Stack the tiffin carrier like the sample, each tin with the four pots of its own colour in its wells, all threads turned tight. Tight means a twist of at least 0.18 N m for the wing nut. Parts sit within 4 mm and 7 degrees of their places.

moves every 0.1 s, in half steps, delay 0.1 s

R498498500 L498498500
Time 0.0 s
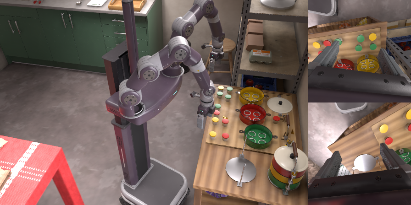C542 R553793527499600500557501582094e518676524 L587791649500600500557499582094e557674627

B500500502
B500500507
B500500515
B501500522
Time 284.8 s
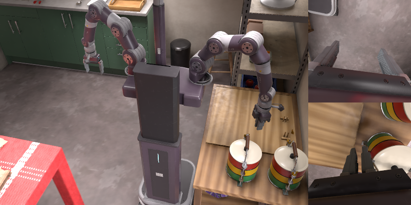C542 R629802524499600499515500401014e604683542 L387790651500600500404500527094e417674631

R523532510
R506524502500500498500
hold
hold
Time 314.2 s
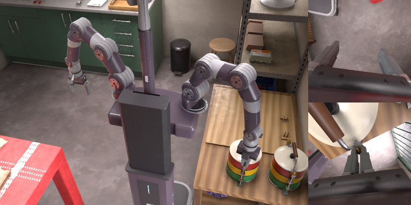C542 R596809469500600500578500437010e579686485 L374790598500600500404500527094e403674578

R500500502502608500500
R502500502502608500500
R502498500500606500500
R500492500500608500500
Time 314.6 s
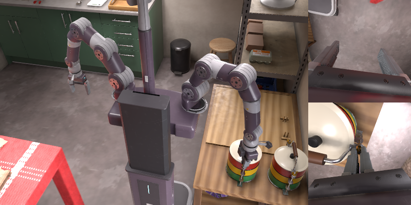C542 R596809469500600500498500400010e579686485 L374790598500600500404500527094e403674578

R502486500500590498500
R502486500498512500500
R500490500498432500500
R500494502500390502500
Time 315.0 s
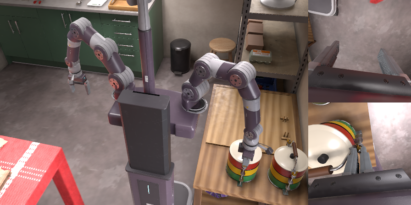C542 R596807469500600500476500403010e579684485 L374790598500600500404500527094e403674578

R500498502500380502500
R500500502500382500500
R500500500500382500500
R502498500500382500500
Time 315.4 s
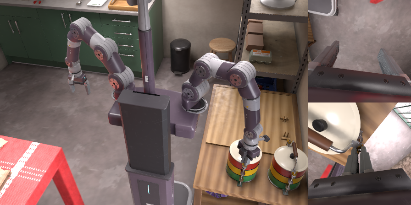C542 R596807469500600500559500419010e578684485 L374790598500600500404500527094e403674578

R502500502498380500500
R500500502498382500500
R500500500500382502500
R500498500500382502500
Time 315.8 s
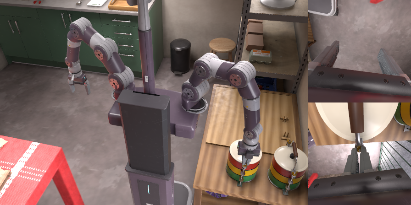C542 R596807469500600500600500507010e578684485 L374790598500600500404500527094e403674578

R500498502500380500500
R500500502498380500500
R500502500498382502500
R502506500498380502500
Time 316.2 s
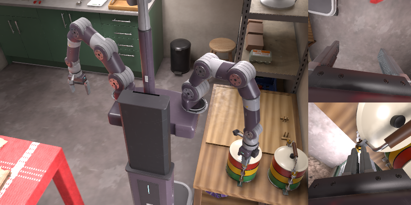C542 R596807469500600500556500583010e578684485 L374790598500600500404500527094e403674578

R502510502500390500500
R502508502500432500500
R500502500500474500500
hold
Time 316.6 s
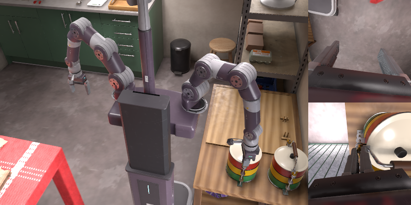C542 R596808469500600500506500600010e579685485 L374790598500600500404500527094e403674578

hold
R502504502500542500500
R502506502500582500500
R500504500500600500500
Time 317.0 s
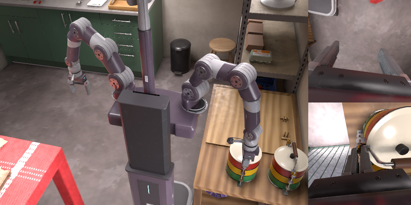C542 R596809469500600500535500594010e580686484 L374790598500600500404500527094e403674578

R500502500500604500500
R500500500500606500500
R500500500500606500500
R500500500502608498500
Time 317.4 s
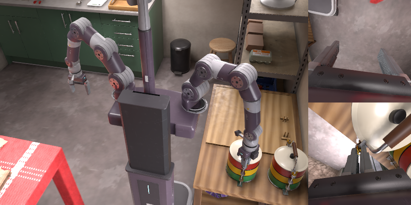C542 R596809469500600500587500550010e580686484 L374790598500600500404500527094e403674578

R500500500502608498500
R500500500500608500500
R500500502500606500500
R500500502500606500500
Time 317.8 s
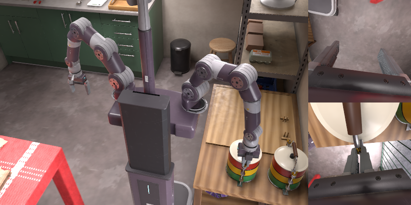C542 R596809469500600500596500472010e580686484 L374790598500600500404500527094e403674578

R500500502500608500500
R500500502500606500500
R502498502500606498500
R502500502500608498500
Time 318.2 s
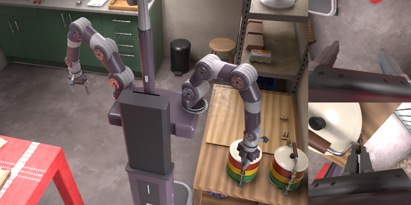C542 R596809469500600500538500407010e580686484 L374790598500600500404500527094e403674578

R500498500500608500500
R500492500500606500500
R502486500500592500500
R502486500500514500500
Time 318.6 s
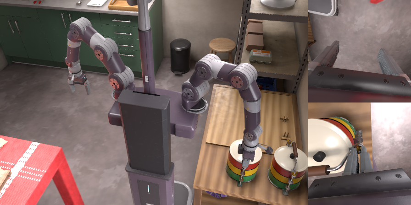C542 R596808469500600500463500407010e579685485 L374790598500600500404500527094e403674578

R500490502500430500500
R500494502500388500500
R500498500500382500500
R500500500500382500500
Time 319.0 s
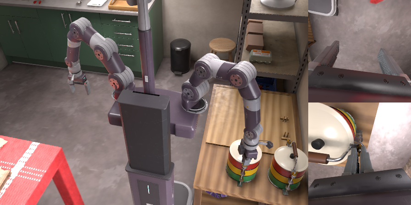C542 R596807469500600500519500402010e579684485 L374790598500600500404500527094e403674578

R500500502498380500500
R500498502498380500500
R500498502500380502500
R502500500500380502500
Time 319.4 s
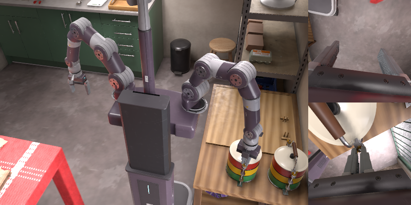C542 R596807469500600500588500453010e579684485 L374790598500600500404500527094e403674578

R502500500500380500500
R500500502498382500500
R500500502498382500500
R500498502500382502500
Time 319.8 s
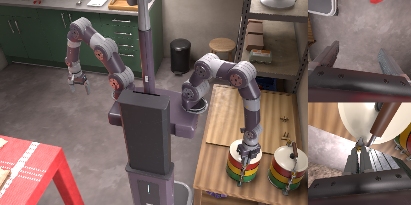C542 R596807469501600500587500550010e579684485 L374790598500600500404500527094e403674578

R500500500500380502500
R502506500498382500500
R502512500498390500500
R500508502500430502500
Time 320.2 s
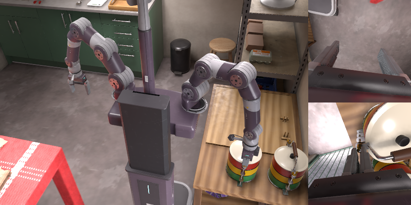C542 R596808469501600500527500596010e579684485 L374790598500600500404500527094e403674578

R500502502
R502500500500496500500
hold
hold
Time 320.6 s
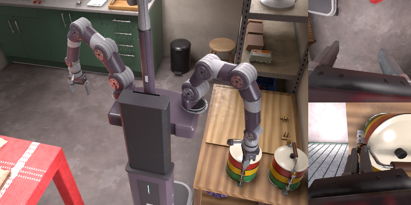C542 R596809469500600500506500600010e580685484 L374790598500600500404500527094e403674578

R500502502500542500500
R500506502500582500500
R500504502500600500500
R500500500500604498500
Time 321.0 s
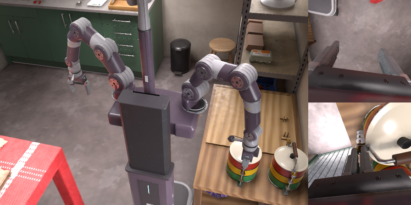C542 R596810469500600500544500590010e580686484 L374790598500600500404500527094e403674578

R502500500500608498500
R502500500500608500500e496504504 Le498500500
R500500500500606500500
R500500500500606498500
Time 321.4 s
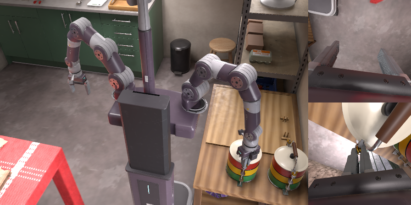C542 R596810469500600500595500532010e580686484 L374790598500600500404500527094e403674578

R500500502502608498500
R500500502502606500500
R500500500500606500500
R500500500500606500500
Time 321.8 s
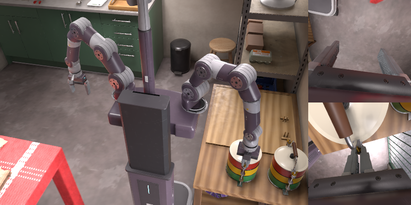C542 R596810469500600500583500445010e579686485 L374790598500600500404500527094e403674578

R500500502500606500500
R500500502500608500500
R500500502500608498500
R502498500500608498500
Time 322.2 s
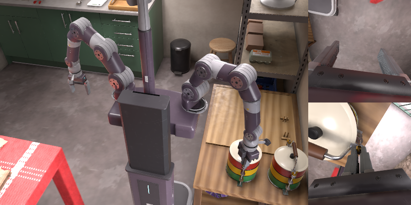C542 R596810469500600500528500404010e580686485 L374790598500600500404500527094e403674578

R502492500500608500500
R502486500500592500500
R500486500500514500500
R500490500500430500500
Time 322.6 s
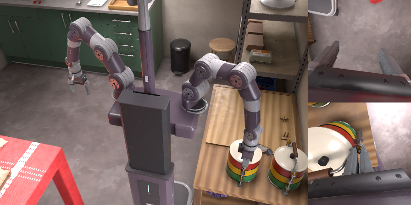C542 R596808469500600500462500407010e579685485 L374790598500600500404500527094e403674578

R500494502500390500500
R500498502500382500500
R500500502498380502500
R502500500498380502500
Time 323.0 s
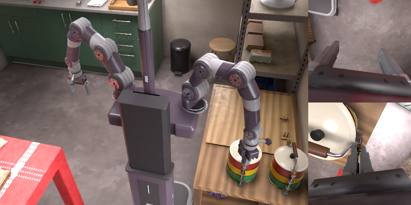C542 R596807469500600500550500413010e578684486 L374790598500600500404500527094e403674578

R502500500500380500500
R500500500500382500500
R500500502500382500500
R500498502500380502500
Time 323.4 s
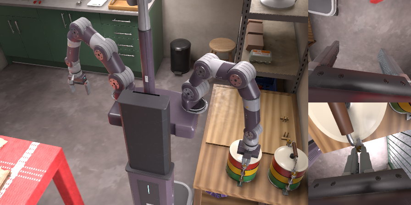C542 R596807469500600500596500474010e579684485 L374790598500600500404500527094e403674578

R500498500498378502500
R502500500498380500500
R502500502500382500500
R500500502500382502500
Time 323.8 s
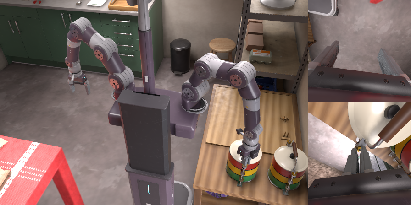C542 R596807469500600500580500560010e579684485 L374790598500600500404500527094e403674578

R500506500500382502500
R502512500500390500500
R502508502498430500500
R502504500498474500500
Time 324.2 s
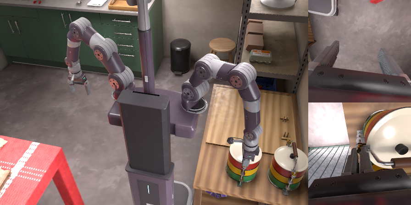C542 R596809469500600500511500599010e579685485 L374790598500600500404500527094e403674578

hold
hold
R500502502500542500500
R500506502500582500500
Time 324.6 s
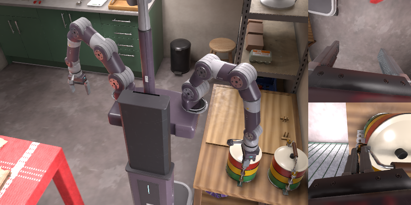C542 R596809469500600500518500598010e580686484 L374790598500600500404500527094e403674578

R500504502502598500500
R500502500502604500500
R500500500500608500500
R500500500500606500500
